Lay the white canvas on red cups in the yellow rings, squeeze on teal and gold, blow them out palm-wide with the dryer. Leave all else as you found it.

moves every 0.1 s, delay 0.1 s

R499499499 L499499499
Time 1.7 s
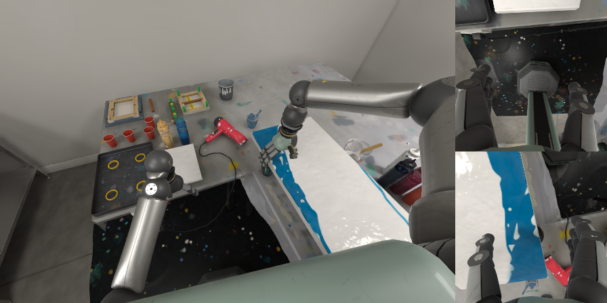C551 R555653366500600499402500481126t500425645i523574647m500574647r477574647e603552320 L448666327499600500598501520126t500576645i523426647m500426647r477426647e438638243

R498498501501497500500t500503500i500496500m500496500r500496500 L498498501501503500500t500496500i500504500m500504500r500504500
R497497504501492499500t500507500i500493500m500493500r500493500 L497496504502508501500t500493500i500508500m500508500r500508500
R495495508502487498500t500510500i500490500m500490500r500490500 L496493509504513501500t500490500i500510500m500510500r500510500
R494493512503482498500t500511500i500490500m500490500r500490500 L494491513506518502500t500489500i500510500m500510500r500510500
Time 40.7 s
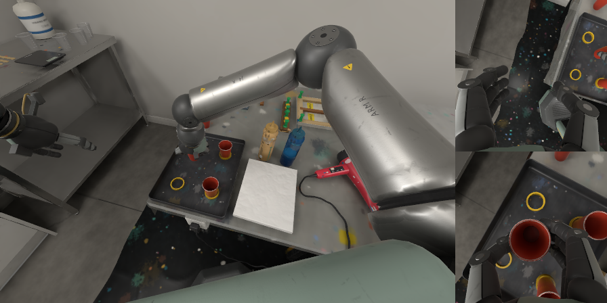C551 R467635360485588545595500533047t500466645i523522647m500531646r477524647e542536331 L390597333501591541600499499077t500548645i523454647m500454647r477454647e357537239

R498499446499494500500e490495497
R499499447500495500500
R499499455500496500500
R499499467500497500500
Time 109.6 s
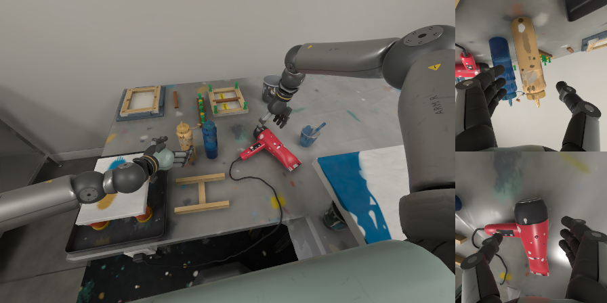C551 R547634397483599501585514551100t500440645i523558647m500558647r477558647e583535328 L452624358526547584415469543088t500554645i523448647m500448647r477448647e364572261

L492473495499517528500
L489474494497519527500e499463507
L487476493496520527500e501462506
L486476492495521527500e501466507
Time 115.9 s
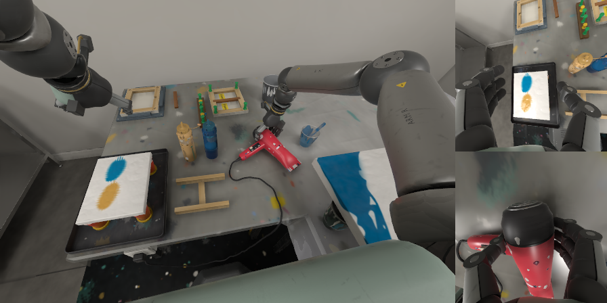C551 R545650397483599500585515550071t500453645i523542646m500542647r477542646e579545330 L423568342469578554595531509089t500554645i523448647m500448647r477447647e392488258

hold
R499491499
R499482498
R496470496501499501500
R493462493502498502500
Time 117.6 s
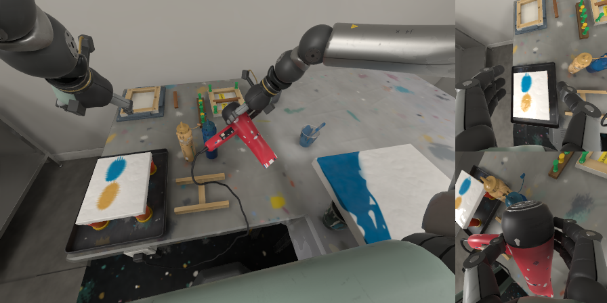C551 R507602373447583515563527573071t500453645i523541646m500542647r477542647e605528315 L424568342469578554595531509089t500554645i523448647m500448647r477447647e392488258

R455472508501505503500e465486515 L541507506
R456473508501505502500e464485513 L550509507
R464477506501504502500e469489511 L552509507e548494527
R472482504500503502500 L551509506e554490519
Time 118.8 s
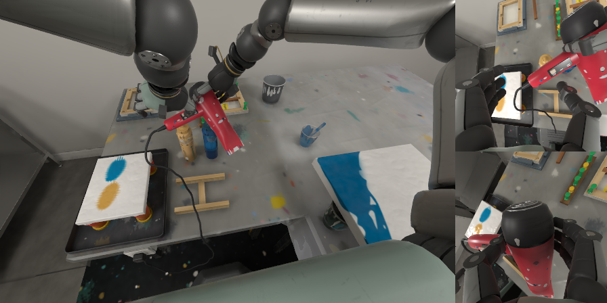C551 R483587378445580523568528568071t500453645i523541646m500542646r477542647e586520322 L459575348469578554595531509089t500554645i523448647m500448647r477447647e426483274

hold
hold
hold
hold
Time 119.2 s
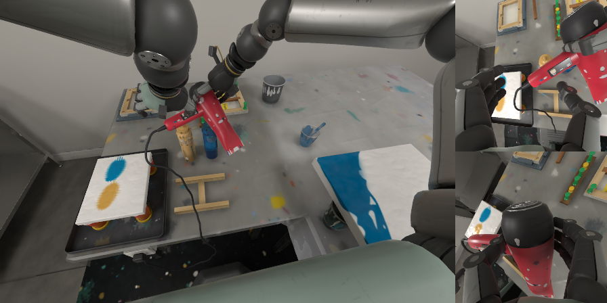C551 R483588378445580523568528568071t500453645i523541646m500542646r477542647e586520322 L459575348469578554595531509089t500554645i523448647m500448647r477447647e426483274

hold
L499499498
hold
hold
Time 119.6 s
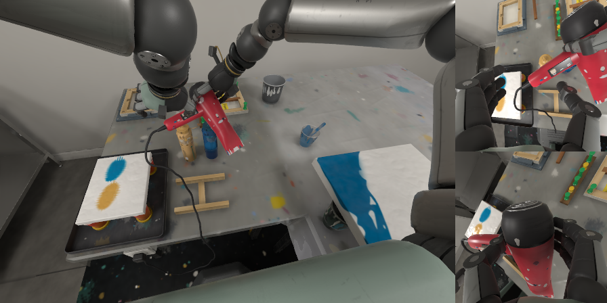C551 R483588378445580523568528568071t500453645i523541646m500542646r477542647e586520322 L458575347469578554595531509089t500554645i523448647m500448647r477447647e426483274

hold
hold
hold
hold
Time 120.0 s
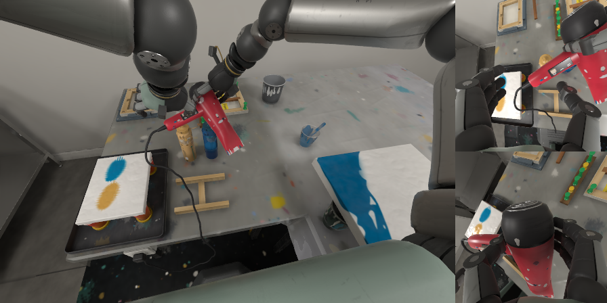C551 R483588378445580523568528568071t500453645i523541646m500542646r477542647e586520322 L458575347469578554595531509089t500554645i523448647m500448647r477447647e426483274

L491501500501500501500
L483504501502500502500
R499498499499501500500 L482506502502500501500
L485507504502500501500
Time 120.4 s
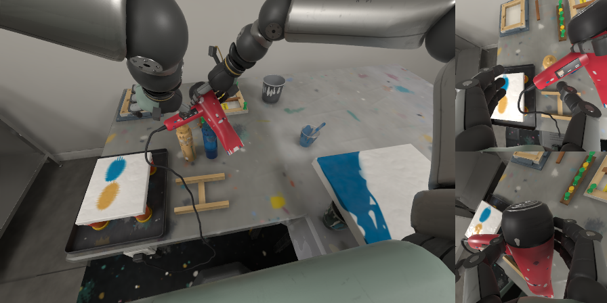C551 R483588378445580523568528568071t500453645i523541646m500542646r477542647e586520322 L454576348468577555594533509089t500554645i523448647m500448647r477447647e424483274

L489510504
L494511505
L497509505
L500506505
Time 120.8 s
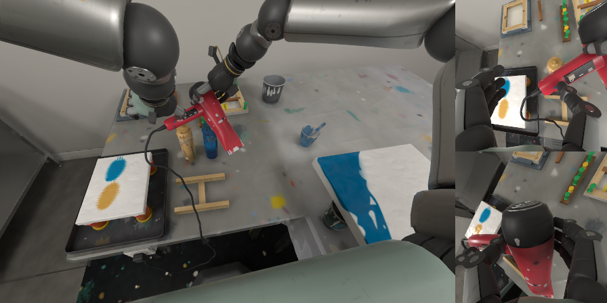C551 R483588378445580523568528568071t500453645i523541646m500542646r477542647e586520322 L450581351467576556594533510089t500554645i523448647m500448647r477447647e422485277

L504503505
L507500506
L508499506
L509499507
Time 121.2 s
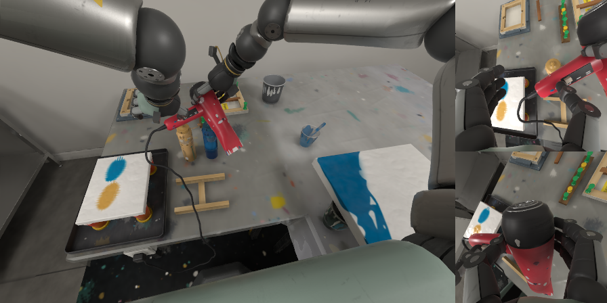C551 R483588379446580524569527567071t500454645i523542646m500543646r477543647e586520322 L452582354467576556594533509087t500552645i523448647m500448647r477447647e424487279

L509499507t500504500
L508500506
R499497496 L505500504t500505500
L502499500t500505499
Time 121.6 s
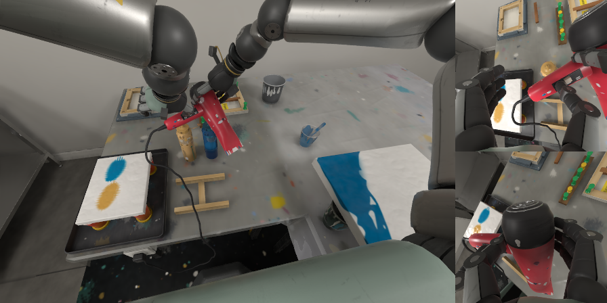C551 R483588379446580524569527567071t500454645i523542646m500543646r477543647e586520322 L455582356468576556594533509087t500552645i523448647m500448647r477447647e427488281

L502492494
L504486487t500506499
L508484482t500506499
L509485481t500502500
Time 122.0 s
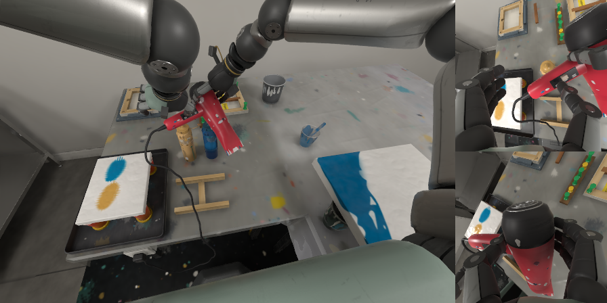C551 R483588378445580523568527568071t500454645i523542646m500543646r477543647e586520322 L457578353468576556594533509091t500556645i523448647m500448647r477447647e427486279

L506491488t500499501
L501497495t500497501
hold
hold
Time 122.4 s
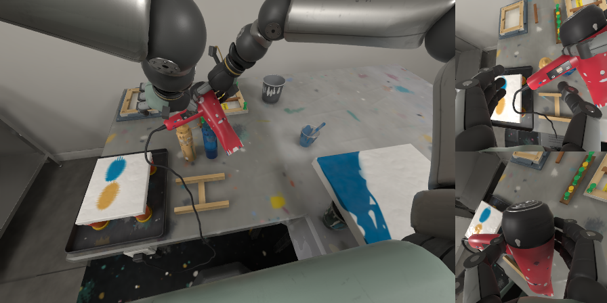C551 R483588378445580523568528568071t500454645i523542646m500543646r477543647e586520322 L459575349467576556594533510090t500556645i523448647m500448647r477447647e428484276

Lt500499500
hold
hold
hold
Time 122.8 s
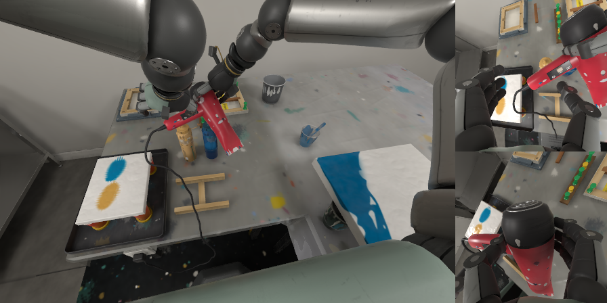C551 R483588378445580523568528568071t500454645i523542646m500543646r477543647e586520322 L459576349467576556594533510089t500555645i523448647m500448647r477447647e428484276

hold
R487495494501498503500 L488494494e490496492
R472492489502495506500 L475489488e477493484
R459488483503492508500 L461484485e464494478
R452486481505491510500 L451482485e455497474
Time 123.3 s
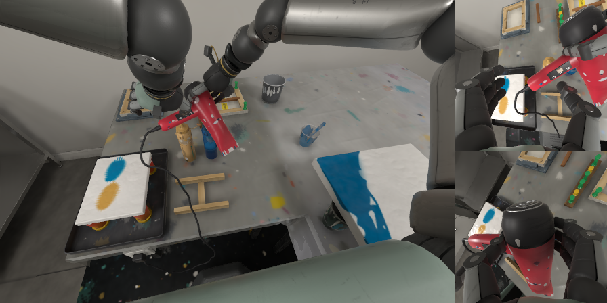C551 R477586376441578522564529571071t500454645i523542646m500543646r477543647e584521322 L454573347467576556594533510089t500555645i523448647m500448647r477447647e423482272

R449487481505491511500 L443481489e449502470
R450487481505491510500 L439482493e448507468
R451487482505491510500 L438483497e451512469
R451486482505490511500 L438482499e455515469
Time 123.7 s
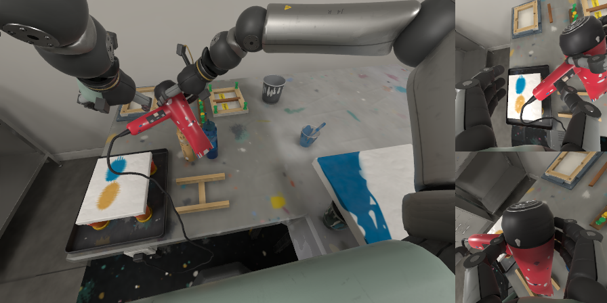C551 R456582369428567519549530581071t500454645i523542646m500543646r477543647e577524326 L431566343468576556594533509089t500554645i523448647m500448647r477447647e402482259

R452487482505490511500 L439483500e454524475
R451486481505490511500 L438483499e455529477
R451487482505491510500 L438484499e464526477
R451487481505491510500 L438482500e468528479
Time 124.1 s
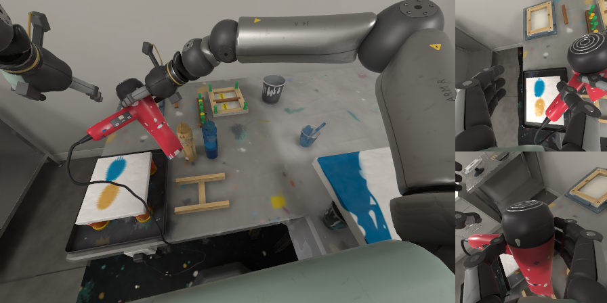C551 R433576362416553512531529590071t500454645i523542646m500543646r477543647e566528330 L403559343468576556594533509089t500554645i523448647m500448647r477447647e382492246

R453487482505491510500 L439482500e473529484
R452487482505490511500 L439482500e479524485
R452486483505490511500 L442483500e486516487
R452487482505491511500 L446483500e490512491
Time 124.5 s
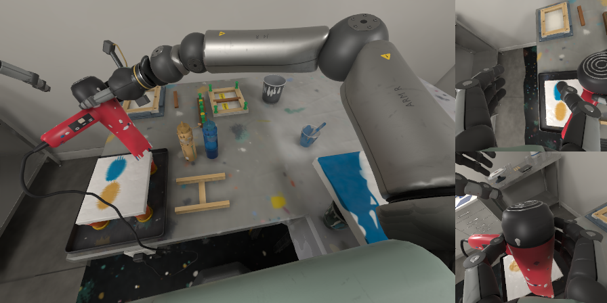C551 R414572355409542504516525596071t500454645i523542646m500543646r477543647e551533332 L379553344468577556594532509089t500554645i523448647m500448647r477447647e370504238

R454489482504491510500 L457487499e494508495
R457495482504491510500e455512491 L469490499e495508499
R472508487503494508500e466507491 L485494499
R487521490502496505500
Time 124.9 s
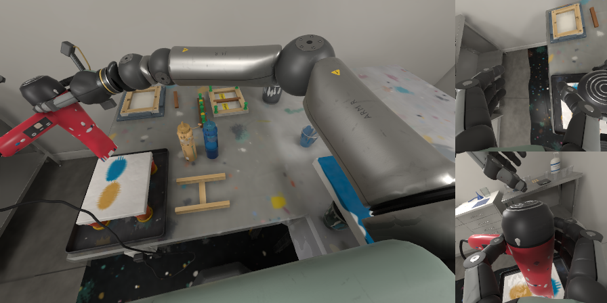C551 R390568347404526491496517598071t500454645i523542646m500543646r477543647e533539329 L356547344468576556594533509089t500554645i523448647m500448647r477447647e367508234

R500525495e490515499
R506524498500500501500e495509499 L504497500
R505513498
hold
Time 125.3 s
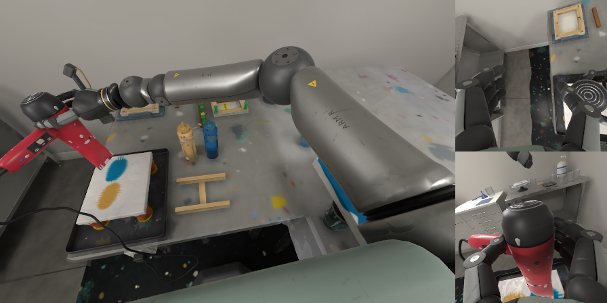C551 R387578345403522488491514599071t500454645i523542646m500543646r477543647e527543328 L355547344467576556594533509089t500554645i523448647m500448647r477447647e367509234

R501498498
R502498499
hold
hold
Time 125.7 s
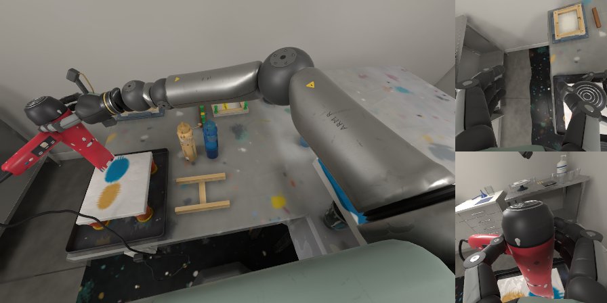C551 R387580344403522488491514599071t500454645i523542646m500543646r477543647e527543328 L355546344468576556594533510089t500554645i523448647m500448647r477447647e367509234

hold
hold
R503498499
R504498499
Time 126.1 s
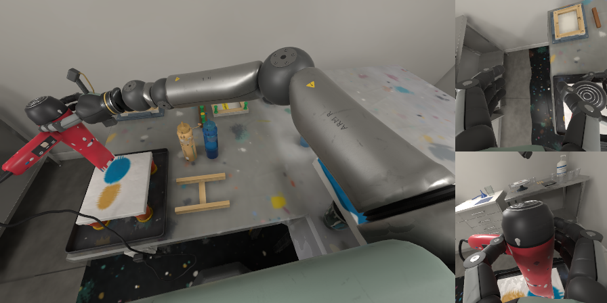C551 R387580345403522488491514599071t500454645i523542646m500543646r477543647e527543328 L355546344467576556594533510089t500554645i523448647m500448647r477447647e367509234

R505497500
R505497499
R505498499
R504498499
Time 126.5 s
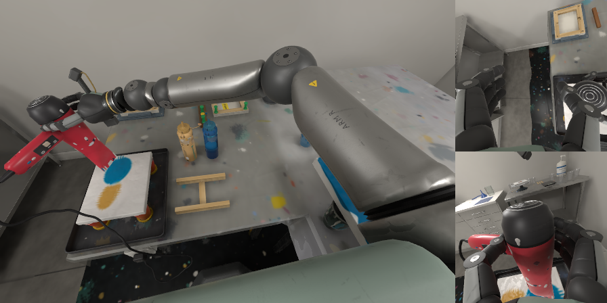C551 R388579345403522488491514599071t500454645i523542646m500543646r477543647e529543329 L355546344467576556594533510089t500554645i523448647m500448647r477447647e367509234

R504498499
R505498499
R505498499
R505498500
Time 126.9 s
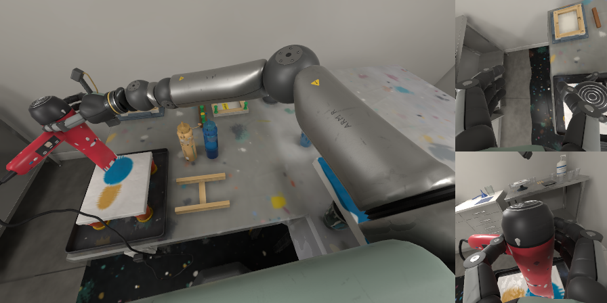C551 R389580345403523488491514599071t500454645i523542646m500543646r477543647e530542329 L355546344467576556594533510089t500554645i523448647m500448647r477447647e367509234

R505498499
R505498499
R504498499
R504498499
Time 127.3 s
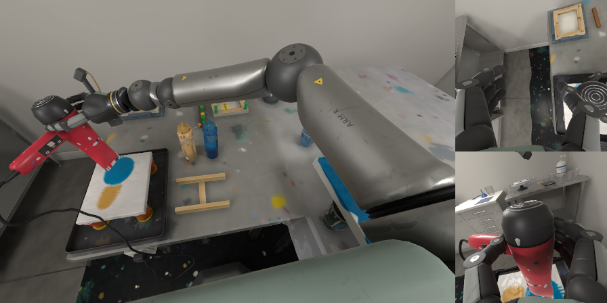C551 R391580345403522488491514599071t500454645i523542646m500543646r477543647e531542329 L355546344467576556594533510089t500554645i523448647m500448647r477447647e367509234

R505498499
R505497499
R505497500
R504498499
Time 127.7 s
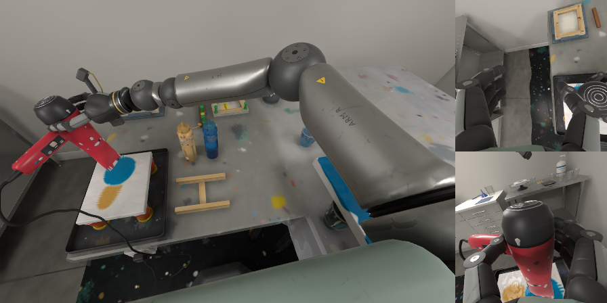C551 R392580345403522488491514599071t500454645i523542646m500543646r477543647e533542330 L355546344467576556594533510089t500554645i523448647m500448647r477447647e367509234

R505498499
R505498499i500480498m500480498r500481497
R505498499
R504498499
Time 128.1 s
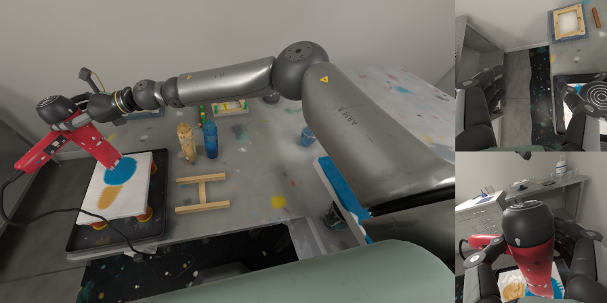C551 R394579345403522488491514599071t500454645i523542646m500543646r477543647e534541330 L355546344467576556594533510089t500554645i523448647m500448647r477447647e367509234

R504497500
R505497499
R505498499
R505498499
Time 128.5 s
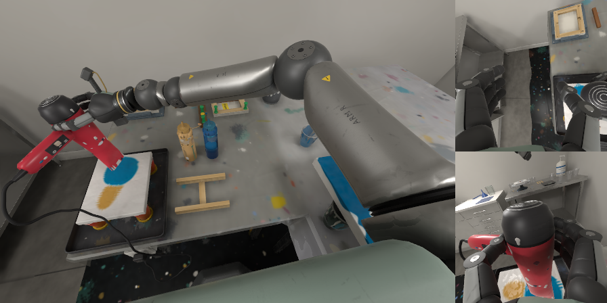C551 R395579345403522488491514599071t500454645i523542647m500543647r477543647e535541330 L355546344467576556594533510089t500554645i523448647m500448647r477447647e367509234

R504498499
R504498499
R505498499
R505497499
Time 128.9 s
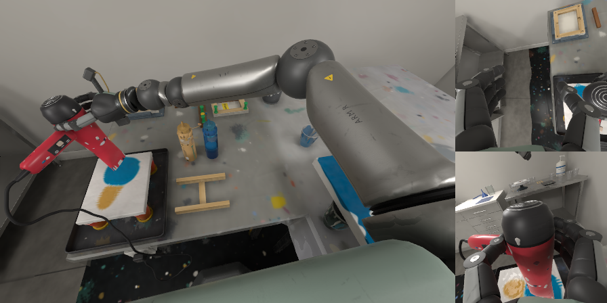C551 R396580345403522488491514599071t500454645i523542647m500543647r477543646e536541331 L355546344467576556594533510089t500554645i523448647m500448647r477447647e367509234

R504497499
R504498499
R505498499
R505498500
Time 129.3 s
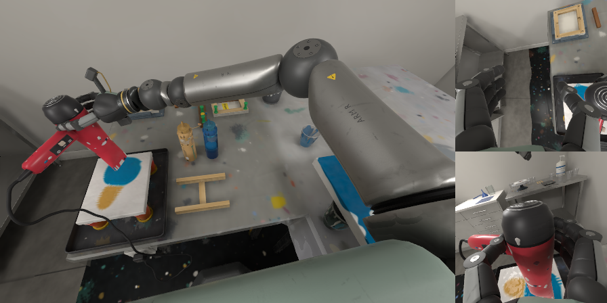C551 R397580345403522488491514599071t500454645i523542647m500543647r477543646e537541331 L355546344467576556594533510089t500554645i523448647m500448647r477447647e367509234

R505497500
R505497499
R504498499
R504498499
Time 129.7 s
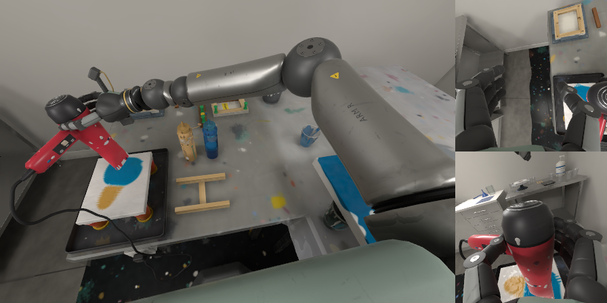C551 R399579346403522488491514599071t500454645i523542647m500543647r477543646e539540331 L355546344467576556594533510089t500554645i523448647m500448647r477447647e367509234

hold
hold
hold
hold
hold
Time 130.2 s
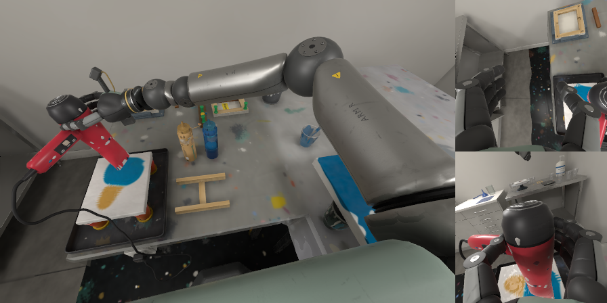C551 R399579346403522488491514599071t500454645i523542647m500543647r477543646e539540331 L355546344467576556594533510089t500554645i523448647m500448647r477447647e367509234

hold
hold
R503498499 L504498499
hold
R503497499
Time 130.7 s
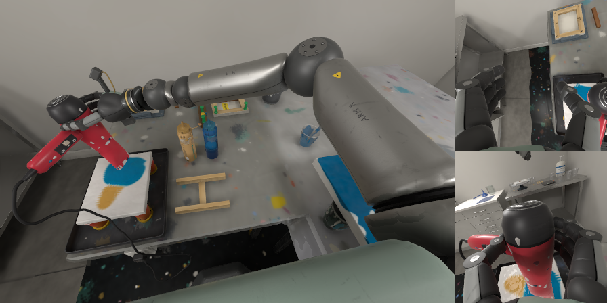C551 R400580346403522488491514599071t500454645i523542647m500543647r477543646e540540331 L355546344467576556594533510089t500554645i523448647m500448647r477447647e367508234

hold
L502499498
hold
R500498493
R497498484 L502498499
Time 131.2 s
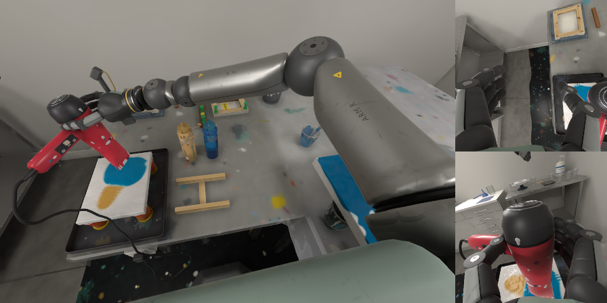C551 R400579346403522488491514599071t500454645i523542647m500543647r477543646e540540331 L355546344467576556594533510089t500554645i523448647m500448647r477447647e367508234

R496498478
R495497477
R495498478
R495498477
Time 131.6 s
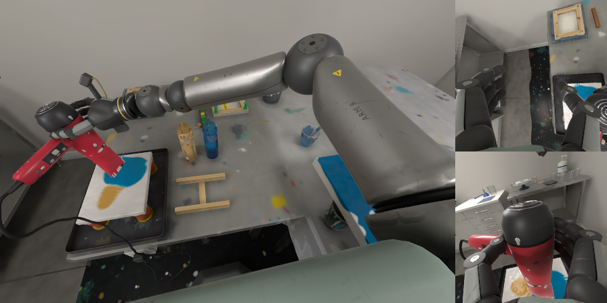C551 R397579337403522488491514599071t500454645i523542647m500543647r477543646e539539331 L355546344467576556594533510089t500554645i523448647m500448647r477447647e367508235

R496498477
R496498477
R496498478
R495497478
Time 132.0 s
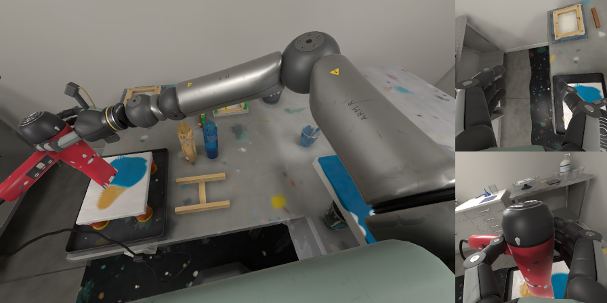C551 R395580328403523488491514599071t500454645i523542647m500543647r477543646e537538330 L355546344467576556594533510089t500554645i523448647m500448647r477447647e367508235

R495497478
R496498478
R498498484
R500498492
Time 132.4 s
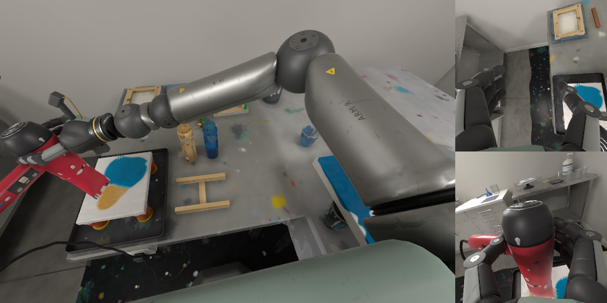C551 R392580319403523488491514599071t500454645i523542647m500543647r477543646e534537329 L355546344467576556594533510089t500554645i523448647m500448647r477447647e367508235

hold
hold
hold
hold
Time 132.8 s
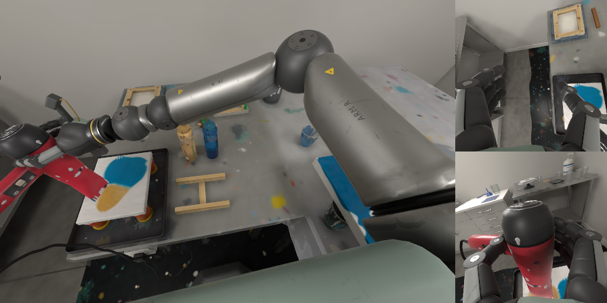C551 R392580318403522488491514599071t500454645i523542647m500543647r477543646e533537329 L355546345467576556594533510089t500554645i523448647m500448647r477447647e367508235

hold
hold
R502497499
R503497499
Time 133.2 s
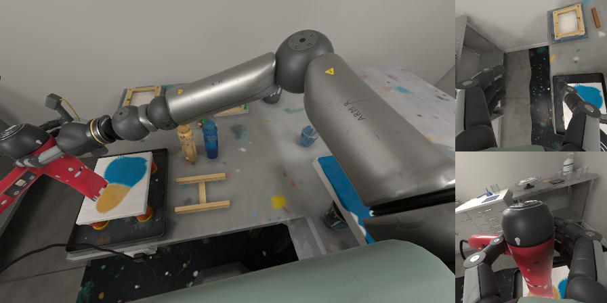C551 R392580318403522488491514599071t500454645i523542647m500543647r477543646e533537329 L355546344467576556594533510089t500554645i523448647m500448647r477447647e367508235

R504498499
R505498499
R505498500
R505498500
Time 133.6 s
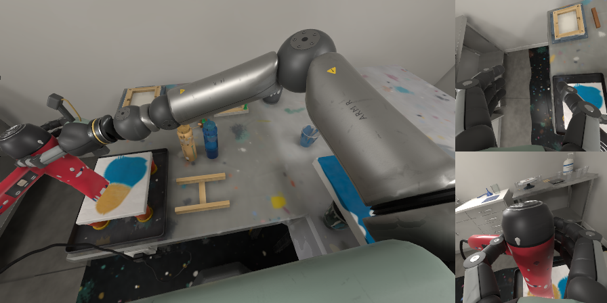C551 R393579318403522488491514599071t500454645i523542647m500543647r477543646e534537329 L355546344467576556594533510089t500554645i523448647m500448647r477447647e367508235

R505498500
R505498499
R505498499
R505498499
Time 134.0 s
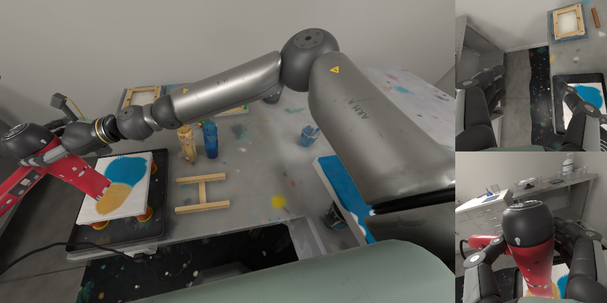C551 R394579318403522488491514599071t500454645i523542647m500543647r477543646e535537330 L355546344467576556594533510089t500554645i523448647m500448647r477447647e367508235

R504498499
R504498499
R505498500
R505498500
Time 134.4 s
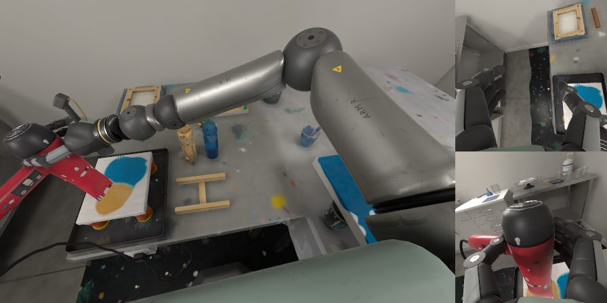C551 R396579318403522488491514599071t500454645i523542647m500543647r477543646e537536330 L355546344467576556594533510089t500554645i523448647m500448647r477447647e367508235

R505498499
R505497499
R504498499
R504498499
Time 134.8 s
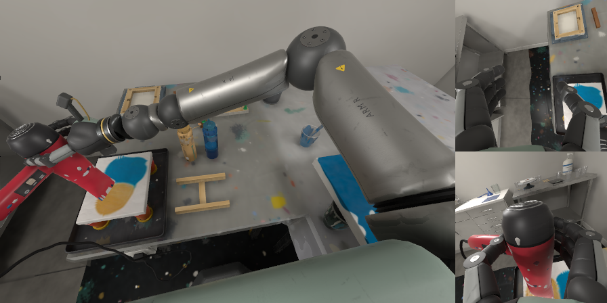C551 R397579319403522488491514599071t500454645i523542647m500543647r477543646e538536330 L355546344467576556594533510089t500554645i523448647m500448647r477447647e367508235

R505498499
R505498500
R505498499
R505498499
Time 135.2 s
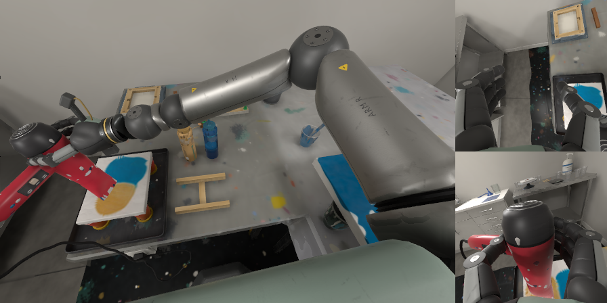C551 R398579319403522488491514599071t500454645i523542647m500543647r477543646e539536331 L355546344467576556594533510089t500554645i523448647m500448647r477447647e367508235

R504498499
R504498499
R505498499
R505498500
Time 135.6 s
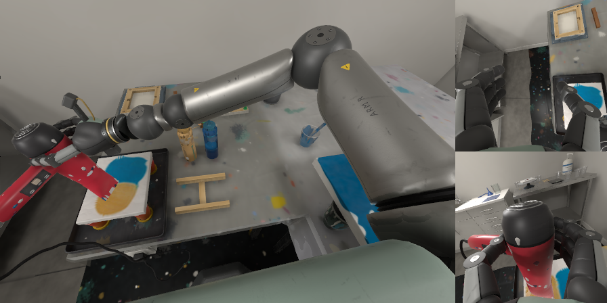C551 R400579319403522488491514599071t500454645i523542647m500543647r477543646e540536331 L355546344467576556594533510089t500554645i523448647m500448647r477447647e367508235

R505497500
R505497499
R504498499
R504498499
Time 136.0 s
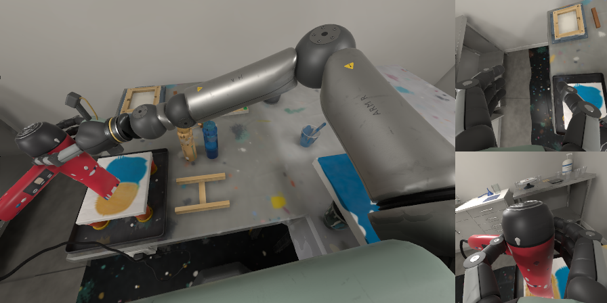C551 R401579319403522488491514599071t500454645i523542647m500543647r477543646e542536331 L355546344467576556594533510089t500554645i523448647m500448647r477447647e367508235

R505498499
R505498499
R505498500
R505498500
